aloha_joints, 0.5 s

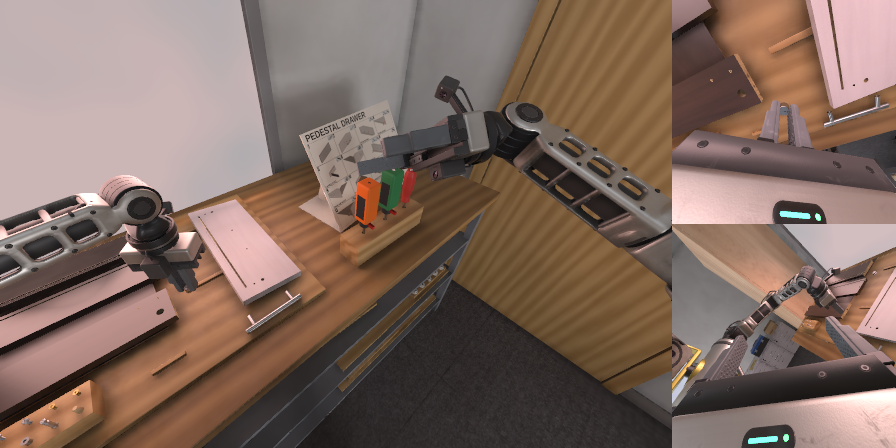R joints 55 50 -44 97 146 -67 -27, 429 -93 380, -15 98 -8, 77 7 -64, 110. L joints 65 51 -73 95 74 -88 41, 461 260 107, 0 0 -100, -3 -100 0, 13. Torso joints 479. Base. Camera 124 -8 540, 75 -8 -66, -10 -99 0
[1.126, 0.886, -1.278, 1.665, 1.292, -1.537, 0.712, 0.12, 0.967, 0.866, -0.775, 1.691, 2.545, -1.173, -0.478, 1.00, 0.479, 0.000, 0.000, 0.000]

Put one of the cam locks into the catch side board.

[1.111, 1.006, -1.258, 1.662, 1.327, -1.517, 0.951, 0.00, 0.966, 0.866, -0.775, 1.690, 2.544, -1.173, -0.480, 1.00, 0.480, 0.000, 0.000, 0.000]
